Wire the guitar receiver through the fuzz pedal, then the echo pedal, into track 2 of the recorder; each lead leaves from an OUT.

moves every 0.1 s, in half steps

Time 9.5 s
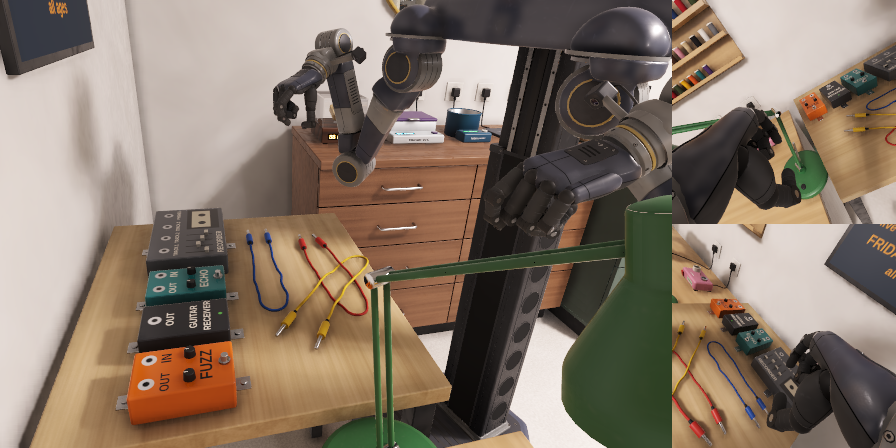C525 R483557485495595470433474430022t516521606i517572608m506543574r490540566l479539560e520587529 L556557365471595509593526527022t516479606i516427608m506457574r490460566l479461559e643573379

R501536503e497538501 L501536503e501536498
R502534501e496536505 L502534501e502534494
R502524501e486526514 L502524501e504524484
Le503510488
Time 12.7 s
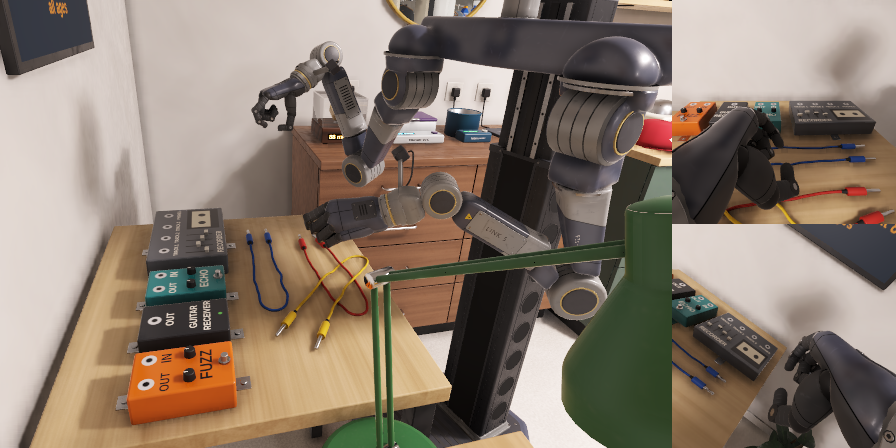C525 R467564514485595473413474457014t517526606i517567608m506543574r490540566l478539560e527592542 L497593442451571550585526546012t517472606i517434608m506456575r490460566l479461559e615605417

L423518581491510481500
L426518578488510478500e328486435
L426522579484514472500
L427528582482518466500
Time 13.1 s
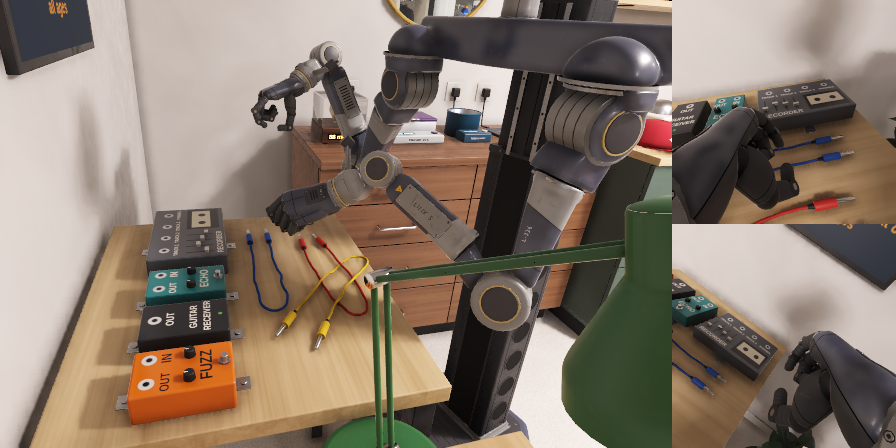C525 R467564513485595473413474457014t517526606i517567608m506543574r490540566l478539560e527592542 L483598458468583547592515537012t517472606i517434608m506456575r490460566l479461559e577602402

L437532569483516469500
L451536555487512475500
L470538535491506485500
L486536518
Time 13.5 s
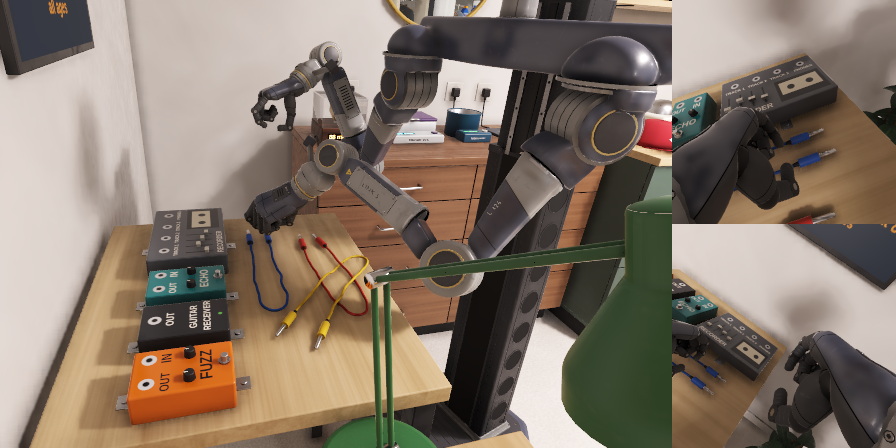C525 R467564514485595473413474457014t517526606i517567608m506543574r490540566l478539560e527592542 L472608471489592538596500528012t517472606i517434608m506456575r490460566l479461559e555592406

L497522507
R503498499
L503500499
hold
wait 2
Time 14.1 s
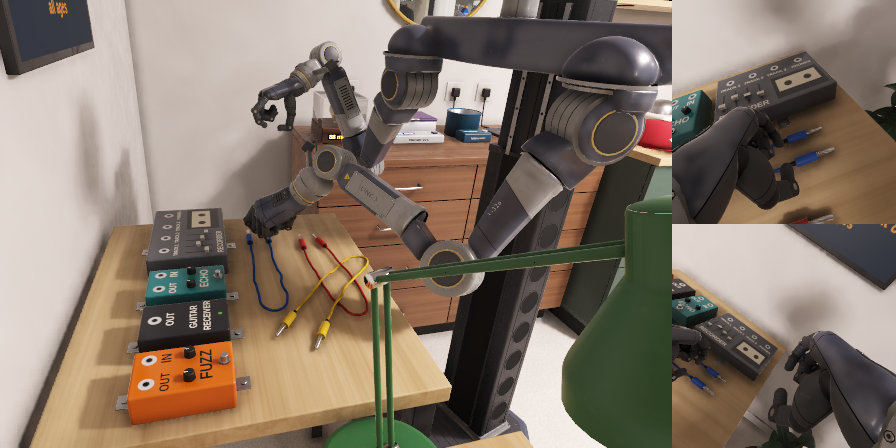C525 R467564514485595473413474457014t517526606i517567608m506543574r490540566l478539560e527592542 L471610471489591539596500528012t517472606i517434608m506456575r490460566l479461559e556592407

R503498497
L503498497
R503498497
hold
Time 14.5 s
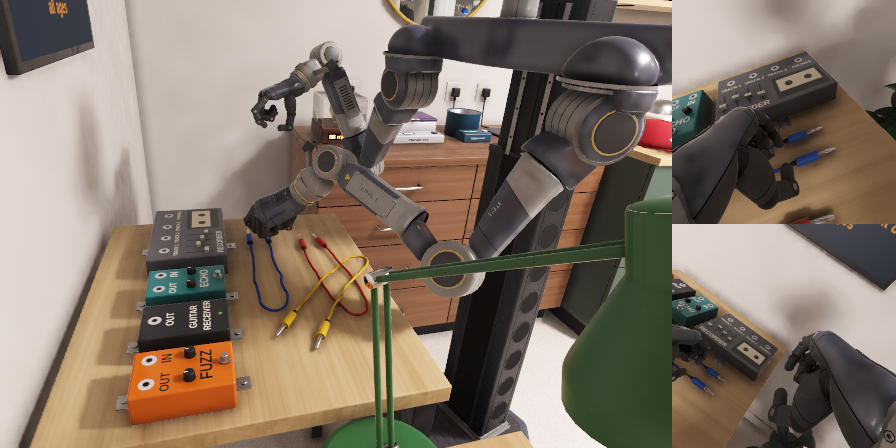C525 R467564513485595473413474457014t517526606i517567608m506543574r490540566l478539560e527592542 L471610471488591539596500528012t517472606i517434608m506456575r490460566l479461559e556592406

hold
hold
L500508511
L495522522
L494534524500502500500
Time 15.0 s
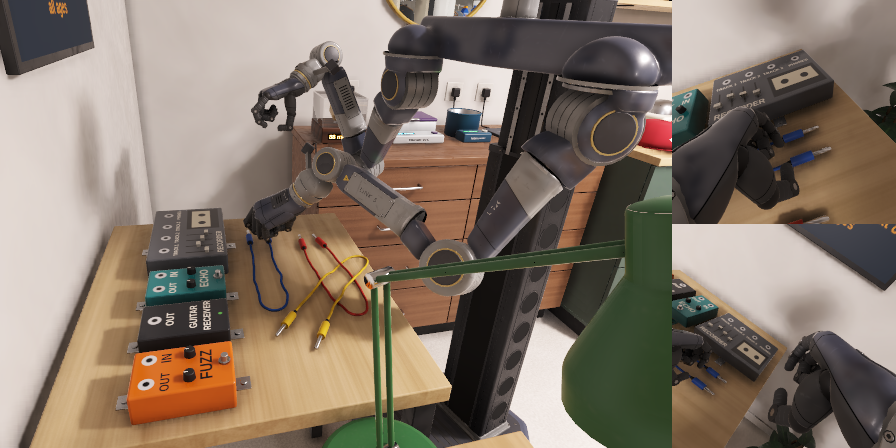C525 R467564513485595473413474457014t517526606i517567608m506543574r490540566l478539560e527592542 L471613473489591539596500527012t517472606i517434608m506456575r490460566l479461559e555592408

L498540521
L507532514
L513518505
L514514502
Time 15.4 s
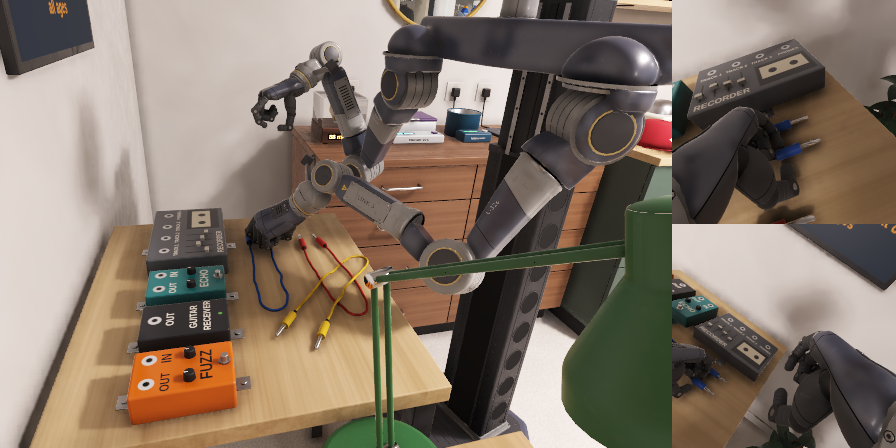C525 R467564513485595473413474457014t517526606i517567608m506543574r490540566l478539560e527592542 L471620476489592539596500527012t517472606i517434608m506456575r490460566l479461559e557593409

L511512500
L506508500
hold
L504508500
hold
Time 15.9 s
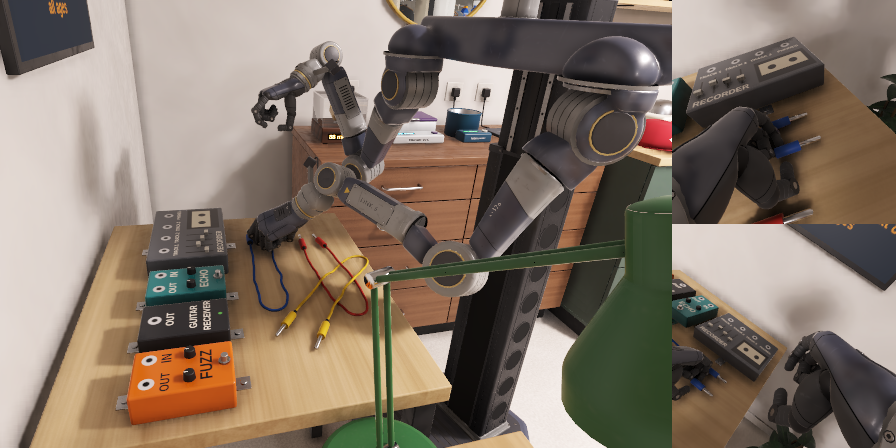C525 R467564513485595473413474457014t517526606i517567608m506543574r490540566l478539560e527592542 L472620477488591539596501527011t518471606i518434607m506456575r490460566l479461559e558594409

Lt500497501i500504500
Lt500496501i500505500
hold
Li501505500
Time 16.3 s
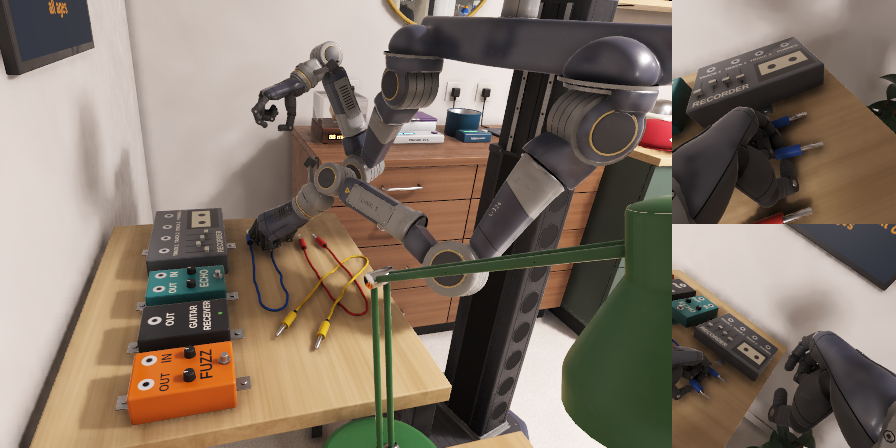C525 R467564513485595473413474457014t517526606i517567608m506543574r490540566l478539560e527592542 L472620477489591539596501527007t518468606i518437607m506457575r490460566l479461559e558594409

hold
Lt499498500i500505500
Lt499497500i499499500
Lt499499499i500502499m500500499r500500499
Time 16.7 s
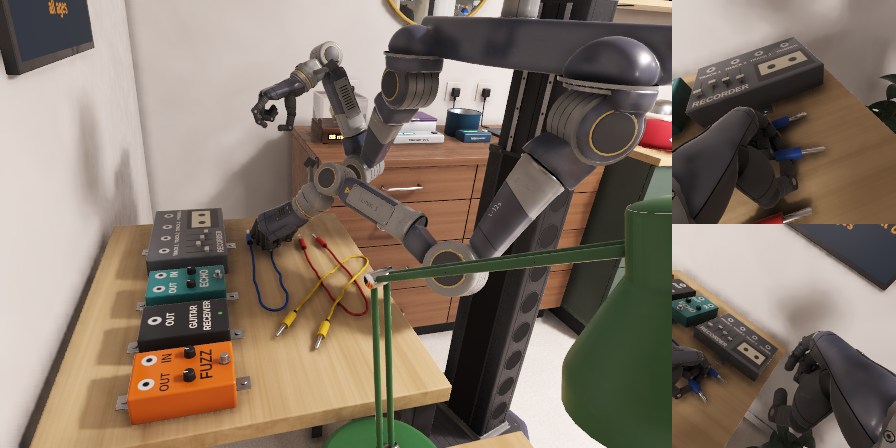C525 R467564513485595473413474457014t517526606i517567608m506543574r490540566l478539560e527592542 L472620477489591539596501527004t518467606i518441608m506457575r490460566l479461559e558594409

Lt500493497i501508496m500500497r500500497l500500498
Lt501487494i503514493m500500497
Lt501486493i503514492m500500497r500500497l501500497
Lt501484492i502514492m500500497r500500497
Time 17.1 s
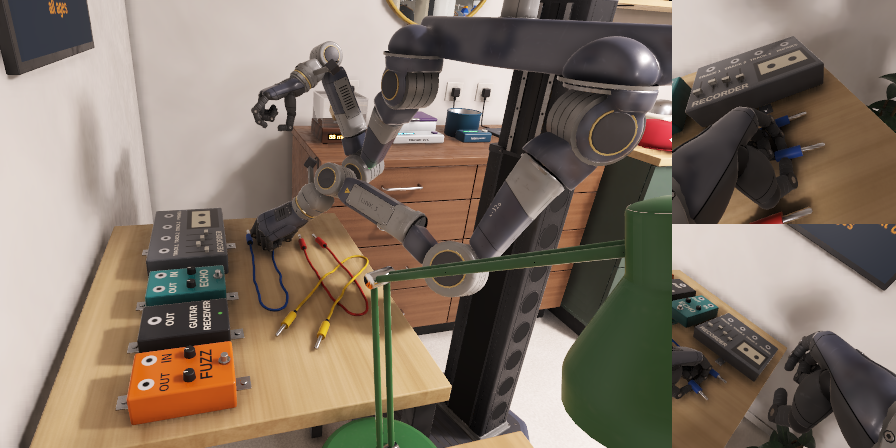C525 R467564513485595473413474457014t517526606i517567608m506543574r490540566l478539560e527592542 L472621477489591539596500527002t519466605i521443606m506456572r490460564l479461558e558594409

Li501514493m500500497r500500497l501499498
Lm500500497r500500497l500499498
Lm500500497r500500497l500500498
L503502499m500500497l500500498
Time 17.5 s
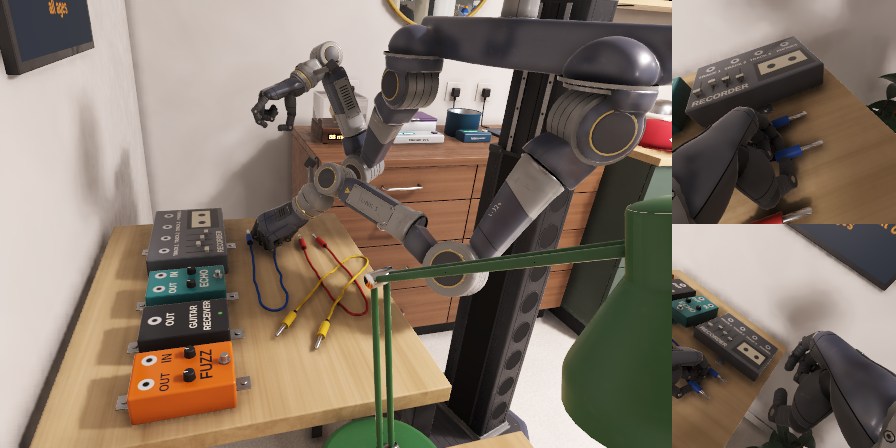C525 R467564513485595473413474457014t517526606i517567608m506543574r490540566l478539560e527592542 L472621477489591539596500527001t519465605i519443607m506456567r491460560l479460554e558594409

L502478496m500500497r499499497l500499498
L501448492495502502500
L496420479482510508500t501488494i502511495m500499498l500499498e466474488
L491412464469520511500t500493496i501507497m500499498r500499498
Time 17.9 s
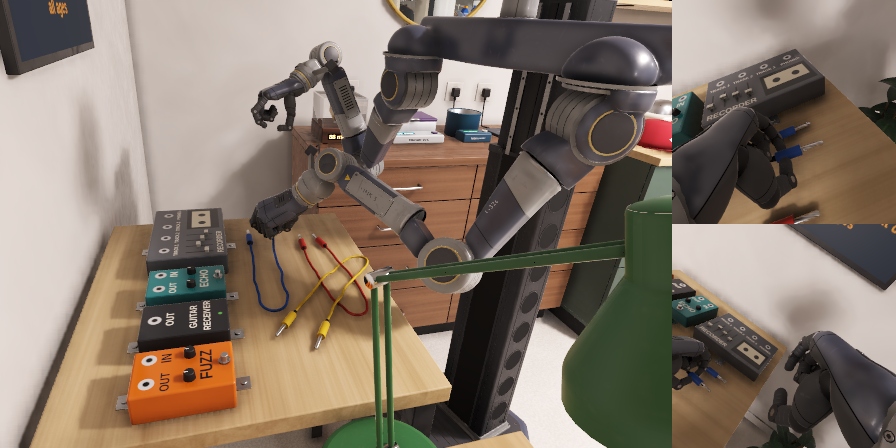C525 R467564513485595473413474457014t517526606i517567608m506543574r490540566l478539560e527592542 L472611474488593533597504523001t518465606i518443607m506456564r490459557l478459552e554591408

L484416446459524515500t500492496l500499499
L480424433452526517500t500493496i501507496m500499499r500498499
L477434421450528516500
L473442409450528516500
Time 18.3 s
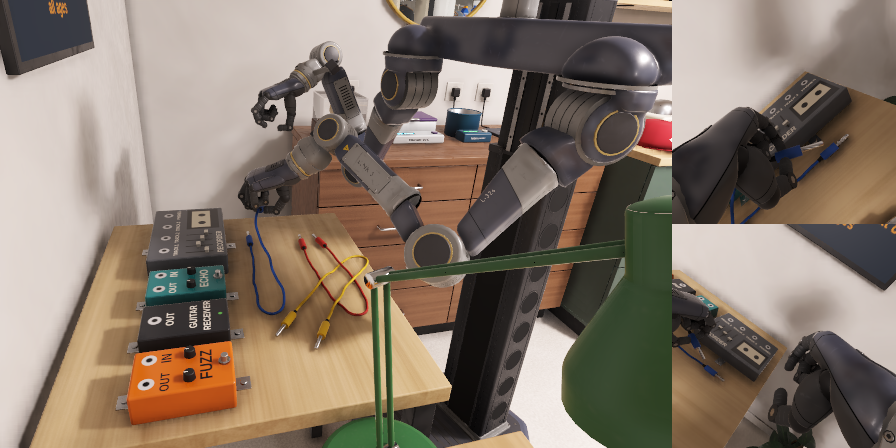C525 R467564513485595473413474457014t517526606i517567608m506543574r490540566l478539560e527592542 L466594459480598503598520499002t518466606i518442608m506455562r490457556l478458551e547584401

L470452401452528517500e491472440
L469462398452528517500e500476433
L467470393453526515500
L465476392454526516500
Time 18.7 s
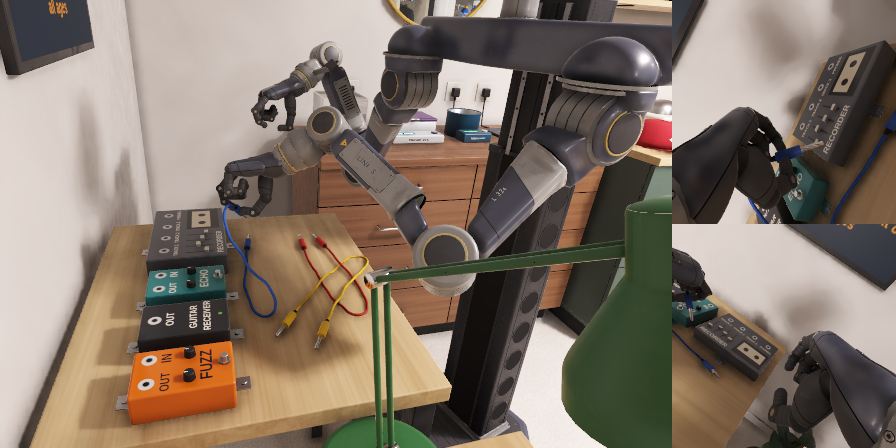C525 R467564513485595473413474457014t517526606i517567608m506543574r490540566l478539560e527592542 L458585435466590473592526470002t518466606i518442608m506455562r490457556l478458551e547579387

L465484392454526517500
L463490391454526517500t501491495i502509495
L463496391452528517500t501489494i502511494e533482436
L462504393452528517500t501487493i503512493e535480437
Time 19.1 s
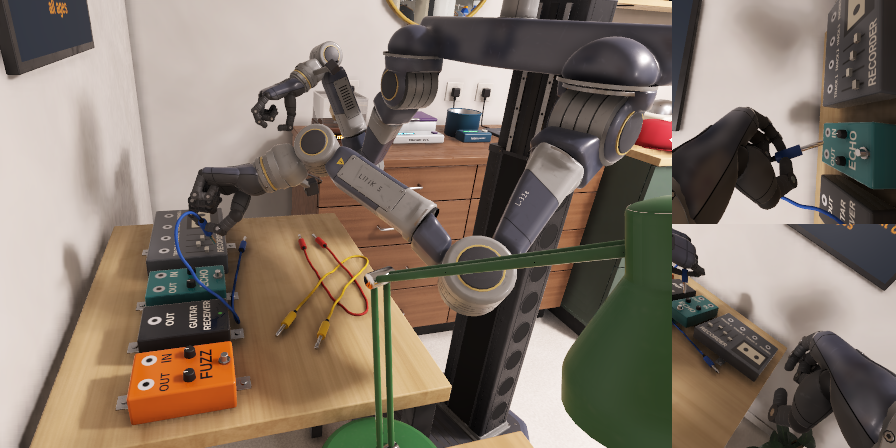C525 R467564513485595473413474457014t517526606i517567608m506543574r490540566l478539560e527592542 L449582410447570453579521443002t519466606i518443607m506455562r490457556l478458551e553576373

L465512401452528517500t501486492i503513492e536482446
L469518413452526517500t501484491i503515491e532482455
L472522428459524515500
L475528442467520512500t500488494i502511494
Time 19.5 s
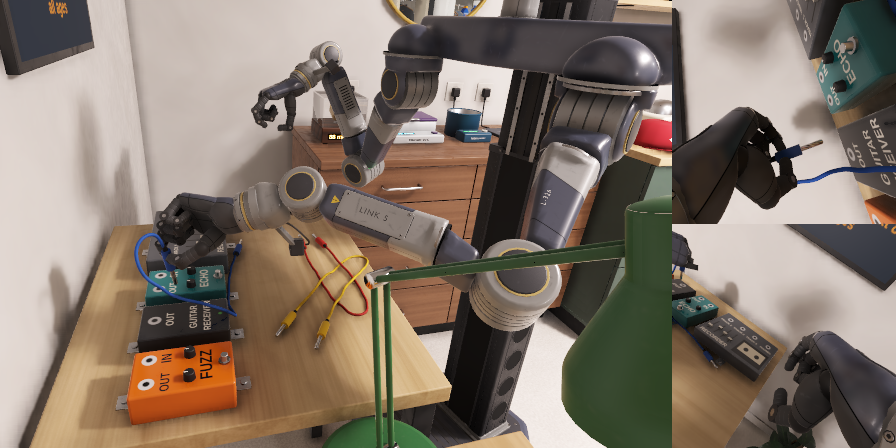C525 R467564513485595473413474457014t517526606i517567608m506543574r490540566l478539560e527592542 L441585392432547444566508426002t519466606i519443607m506455562r490457556l478458551e560572362

L480530459482512508500t500493497i501506497
L487526475494504504500
L495514487
L501504498500500500500
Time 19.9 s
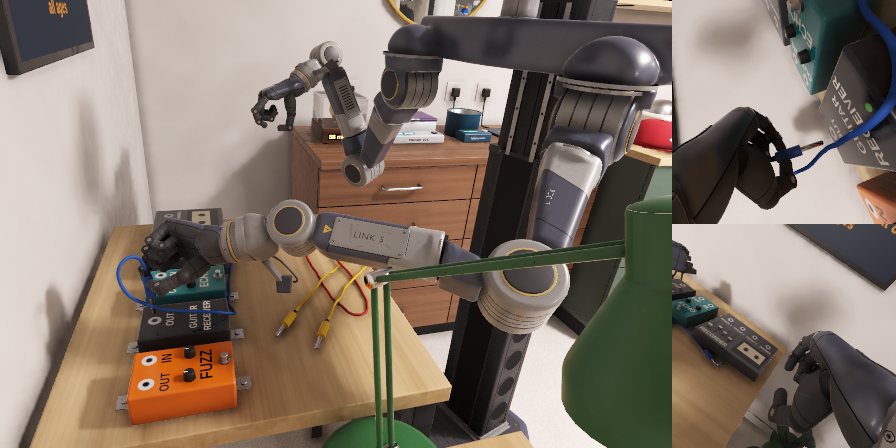C525 R467564513485595473413474457014t517526606i517567608m506543574r490540566l478539560e527592542 L436591384426537444560502420002t518466606i518442608m506455562r490457556l478458551e561571361

hold
hold
L501504503506500502500
L500512504510500506500
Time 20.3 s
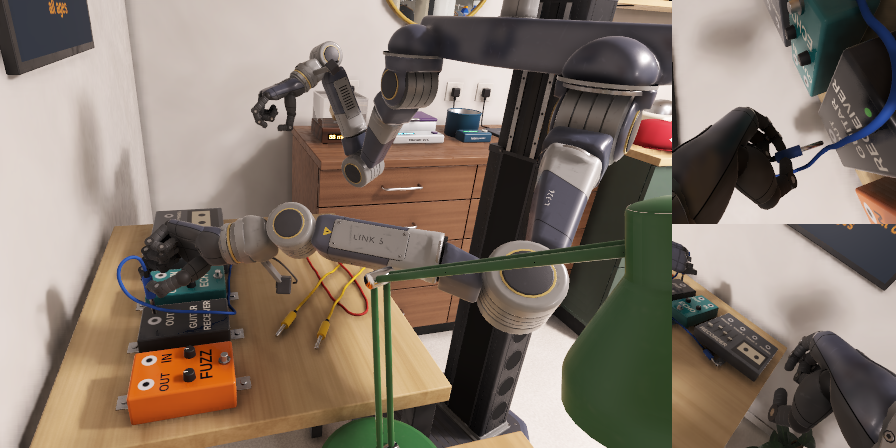C525 R467564513485595473413474457014t517526606i517567608m506543574r490540566l478539560e527592542 L436592384425537446560504420002t518466606i518443608m506455562r490457556l478458551e561572362

L501516503
L502514501
L504512502
L504510502
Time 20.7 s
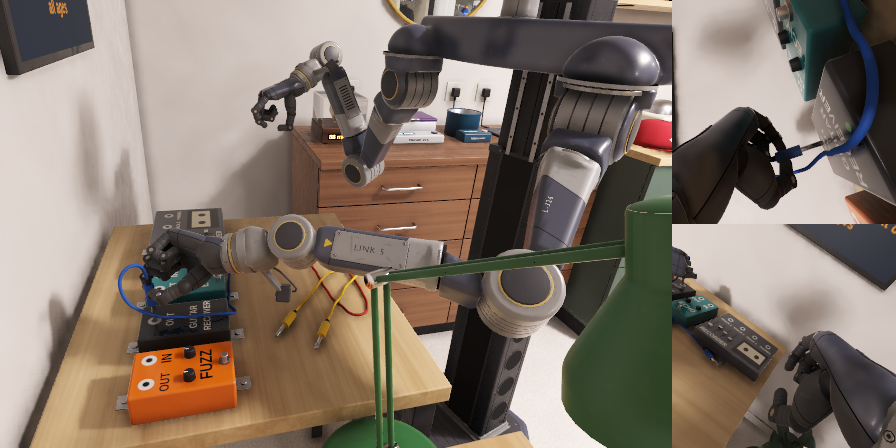C525 R467564513485595473413474457014t517526606i517567608m506543574r490540566l478539560e527592542 L436595385424537446560507420003t518466606i518443608m506455562r490457556l478458551e562576364

L503512499
L503514499
hold
hold
hold
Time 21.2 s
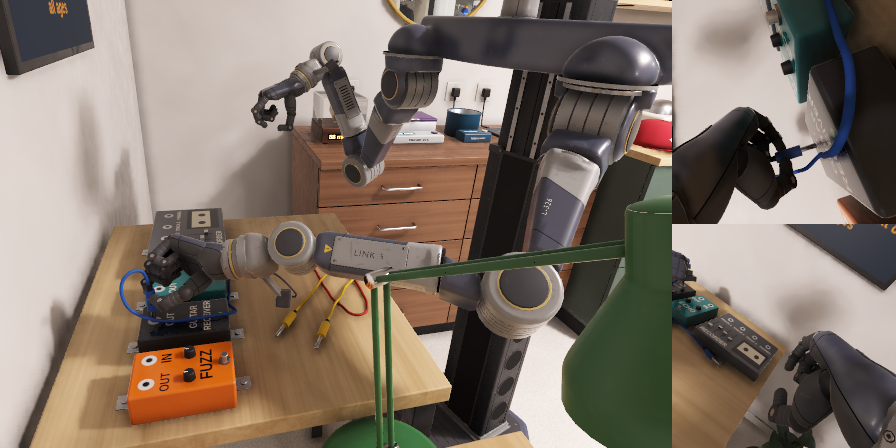C525 R467564513485595473413474457014t517526606i517567608m506543574r490540566l478539560e527592542 L436597385425537446560507420002t518466606i518442608m506455562r490457556l478458551e563577365

L503512499501500498500t501489495i502510495m500500501
L503524497503500497500t501488494i502511494
L505532498503500497500t502487493i503513493
L504536495502500496500t503484491i503515491
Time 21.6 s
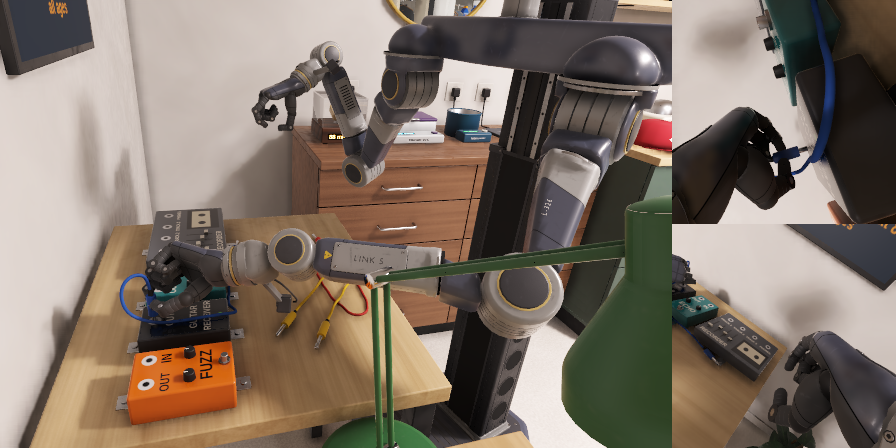C525 R467564513485595473413474457014t517526606i517567608m506543574r490540566l478539560e527592542 L436600385425539447560508420002t516465605i518443607m506455563r490457556l478458551e563578366

L503540497t504482489i504517489
L503544497t506480488i504519487
L503540497t507478486i505521484
L503532497t508476484i506523482
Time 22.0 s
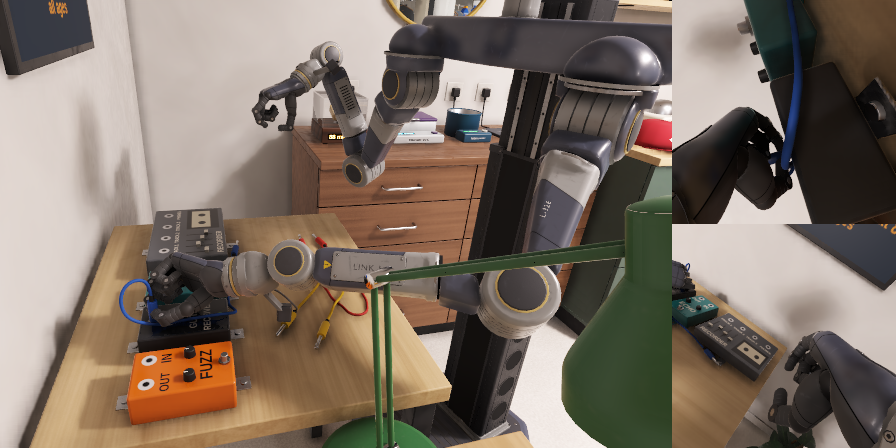C525 R467564513485595473413474457014t517526606i517567608m506543574r490540566l478539560e527592542 L436605384425540447560507420001t514464605i519443607m506455563r490457556l478458551e563579367

hold
hold
L503504499t505482489i504519487
L503496499t502493497i501507497
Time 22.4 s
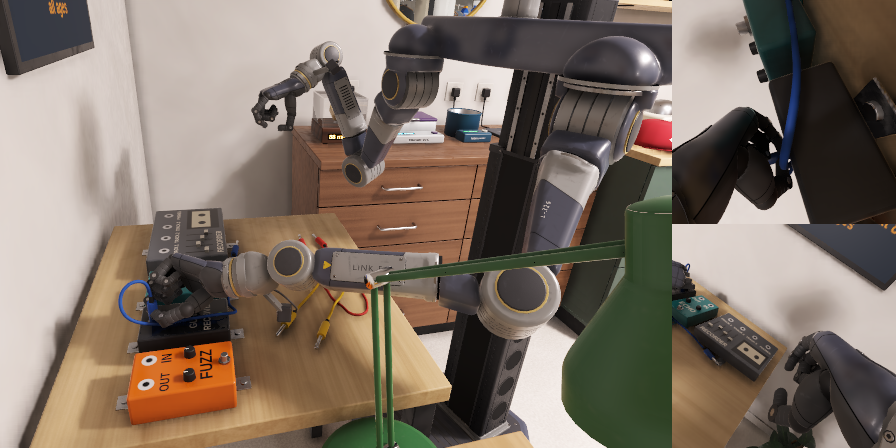C525 R467564513485595473413474457014t517526606i517567608m506543574r490540566l478539560e527592542 L436605384425540447560507420001t514464605i519442607m506455563r490457556l478458551e563579367

L503496499t500501500i500499500
L506496500t500503500i500498500
L521494513t500504500i500498500
L539488531t500504499i500497499
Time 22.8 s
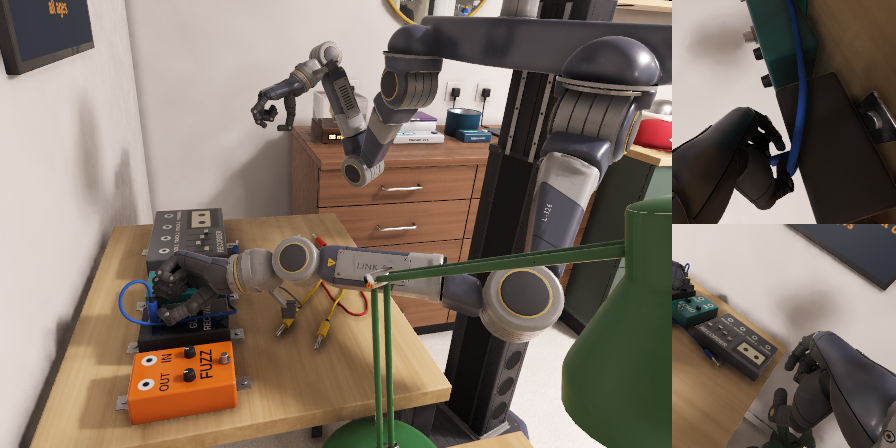C525 R467564513485595473413475457014t517526606i517567608m506543574r490540566l478539560e527592542 L438605386425540447560507420005t514467605i518440608m506455563r490457556l478458551e565580367

L554480557507496499500t500511501i498488500m500501505r500502504l500502504
L564472575516492494500t500516505i497481503m500502507r500501503l500501503
L559466583529484488500t499518513i497477515m500502508r500502506l501502505
L549464585542474483500t501521517i499477517m500500505r500501504l500500503
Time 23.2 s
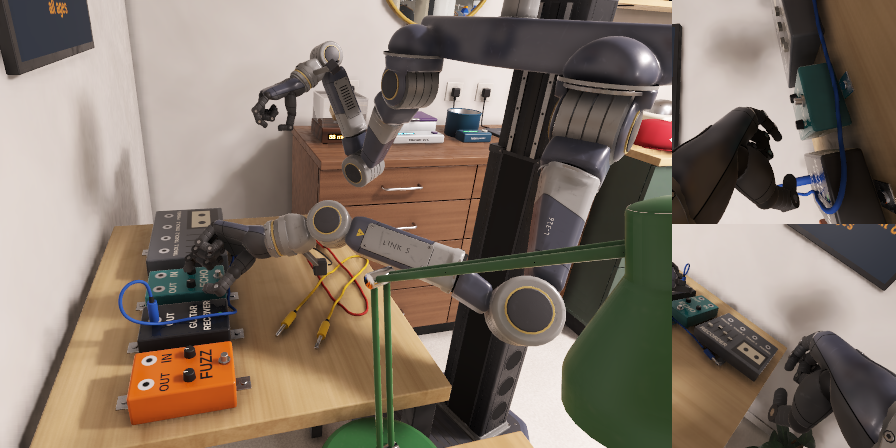C525 R467564513485595473413474457014t517526606i517567608m506543574r490540566l478539560e527592542 L452598403433554449568516428036t513487615i515415619m506457571r490459561l478460556e571589373

L541466589549472481500t501527512i500477510m500500504l500500503e467514549
L534466590549472481500t503520504i501485501r500500502l500500502
L530466588549472481500t501511500i500492499r500500502
L526470589549472481500t500505499r500500502l501500501
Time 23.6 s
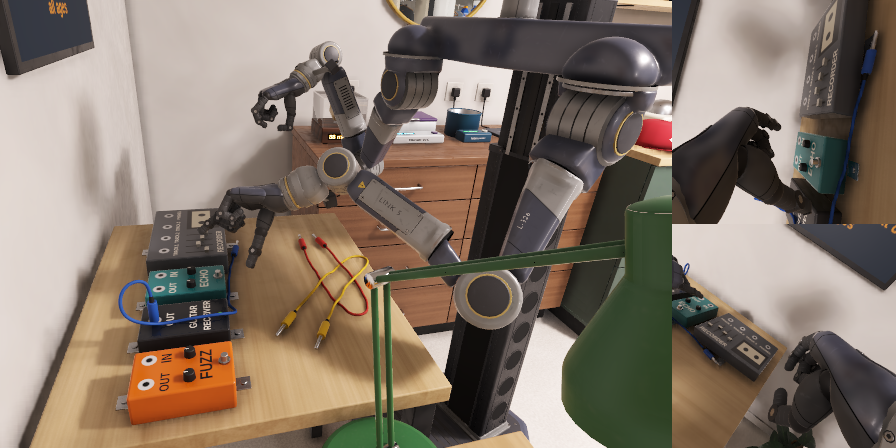C525 R467564513485595473413474457014t517526606i517567608m506543574r490540566l478539560e527592542 L460592424453580462584527453070t516511623i515395624m506457574r490460564l478460558e562590384

L522476587549472481500r500500502l501500501
L518482586549472481500t500501500r500500502
L515490582549472481500l500501501
L513496577549472481500
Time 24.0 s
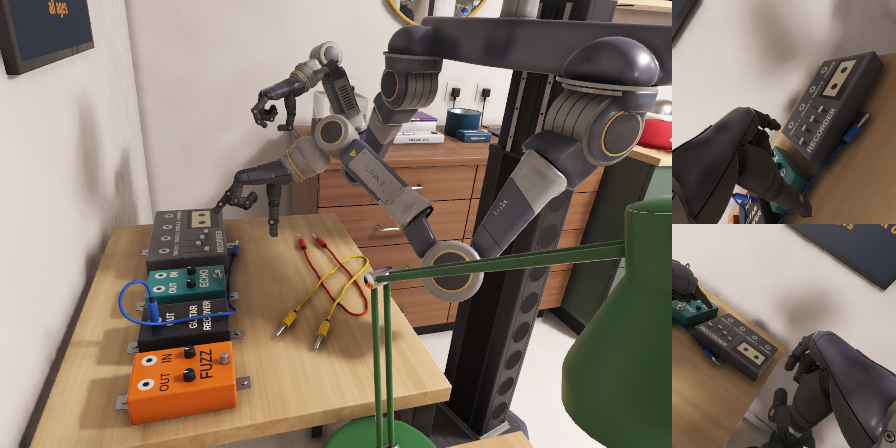C525 R467564513485595473413474457014t517526606i517567608m506543574r490540566l478539560e527592542 L464590444472595488595526483072t515512623i515395624m506457574r490460566l479461559e552587396

L510502569549472481500
L508510564549472481500
L508520553546474483500
L506528544546474484500
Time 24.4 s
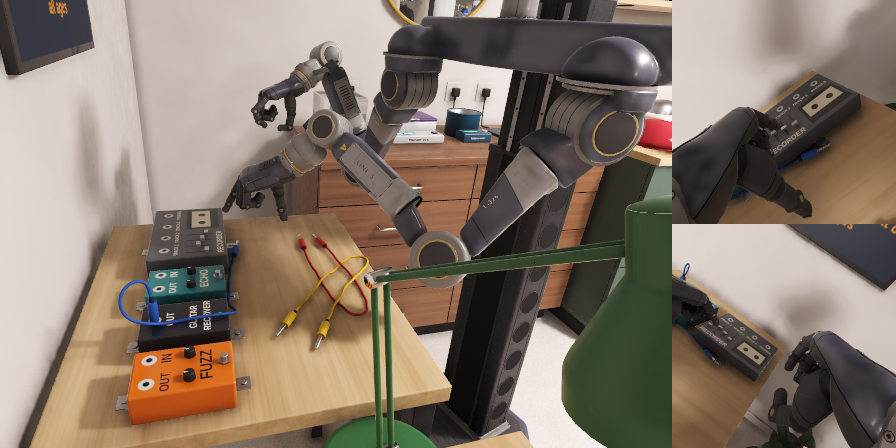C525 R467564513485595473413474457014t517526606i517567608m506543574r490540566l478539560e527592542 L466593458485597519599513511072t515512623i515395624m506457574r490460566l478461559e549587405

L504532532541476485500
L503536523533482488500
L503538514523488492500
L503536508512494496500e514510497
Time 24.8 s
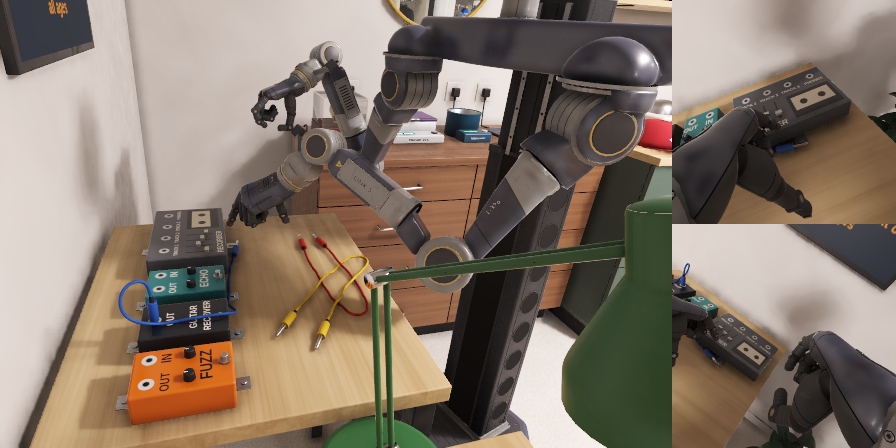C525 R467564513485595473413474457014t517526606i517567608m506543574r490540566l478539560e527592542 L466601464490592539597500525072t515512623i515395624m506457574r490460566l478461560e553591409

L505522504
hold
hold
hold
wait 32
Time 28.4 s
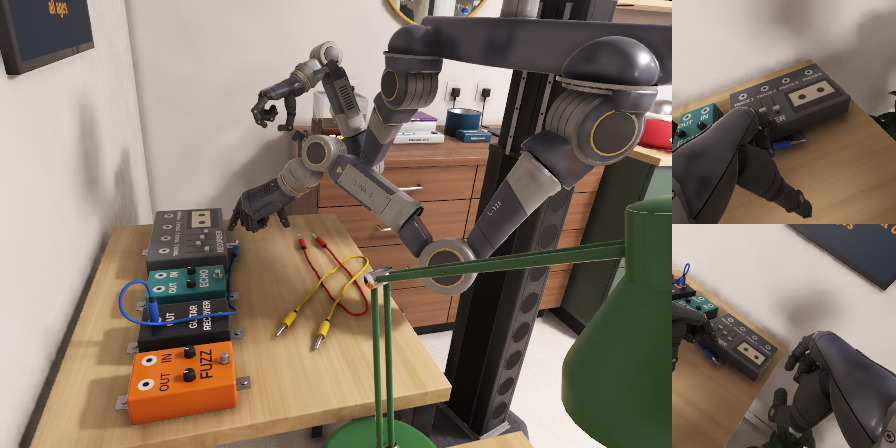C525 R467564513485595473413474457014t517526606i517567608m506543574r490540566l478539560e527592542 L466603464490591539597500525072t515512623i515395624m506457574r490460566l478461560e554591408

L496508514
L491522527
L492542525
L497554512
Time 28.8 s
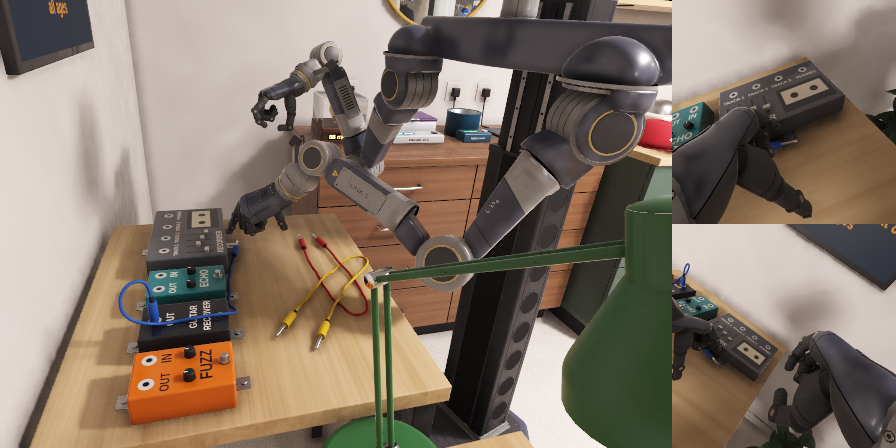C525 R467564513485595473413474457014t517526606i517567608m506543574r490540566l478539560e527592542 L464609468490591539597500525072t515512623i515395624m506457574r490460566l478461560e554591410

L500544504
L504524502
L506510500
L508506501
